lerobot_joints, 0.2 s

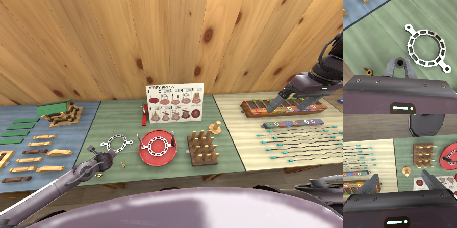R joints 10 135 -8 114 -73 42 113, 352 -440 473, 0 0 -100, 0 100 0, 110. L joints -8 61 -38 110 -8 -65 -71, 393 364 66, 40 39 -83, 69 -73 -1, 23. Torso joints 893. Base. Camera 128 -8 777, 62 -6 -79, -10 -99 0
{"right_j1.pos": 10.4, "right_j2.pos": 135.5, "right_j3.pos": -7.9, "right_j4.pos": 114.4, "right_j5.pos": -73.3, "right_j6.pos": 42.4, "right_j7.pos": 113.3, "right_grip.pos": 100, "left_j1.pos": -7.7, "left_j2.pos": 61.1, "left_j3.pos": -38.4, "left_j4.pos": 110.1, "left_j5.pos": -7.9, "left_j6.pos": -65.3, "left_j7.pos": -70.6, "left_grip.pos": 21, "t1.pos": 892.7, "forward.pos": 0.0, "left.pos": 0.0, "turn_left.pos": 0.0}

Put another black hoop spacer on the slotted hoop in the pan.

{"right_j1.pos": 10.4, "right_j2.pos": 135.5, "right_j3.pos": -7.9, "right_j4.pos": 114.4, "right_j5.pos": -73.3, "right_j6.pos": 42.4, "right_j7.pos": 113.3, "right_grip.pos": 100, "left_j1.pos": -8.1, "left_j2.pos": 61.1, "left_j3.pos": -37.7, "left_j4.pos": 110.4, "left_j5.pos": -8.7, "left_j6.pos": -65.5, "left_j7.pos": -70.3, "left_grip.pos": 0, "t1.pos": 892.7, "forward.pos": -0.1, "left.pos": 0.0, "turn_left.pos": 0.0}
